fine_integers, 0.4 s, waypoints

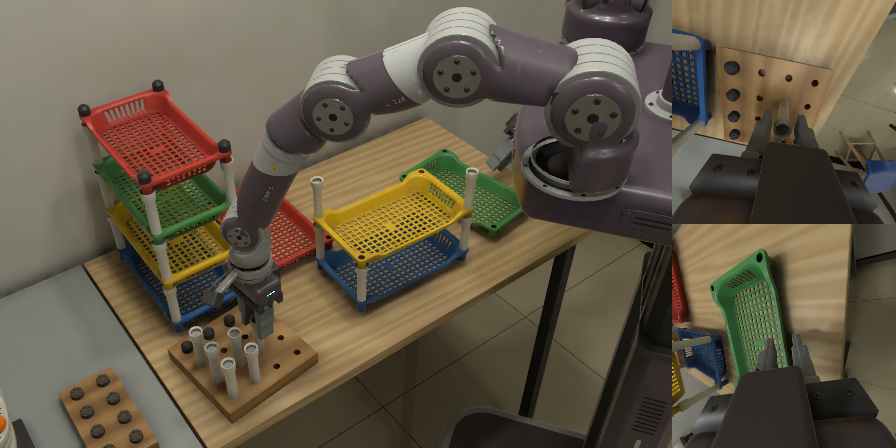R 223 -410 53, 53 27 -81, -37 -78 -50, 25. L 509 255 101, 1 0 -100, -89 46 -1, 34. Base. Camera 67 1008 1037, 28 -71 -64, -94 -35 -2
22315,-41039,5309,-25487,7028,-6388,2451,50919,25493,10080,-16271,26783,-110,3374,0,0,0

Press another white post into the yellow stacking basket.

22305,-41054,5300,-25486,7027,-6389,2451,50935,25492,9302,-16273,26765,-28,3374,-41,21,1
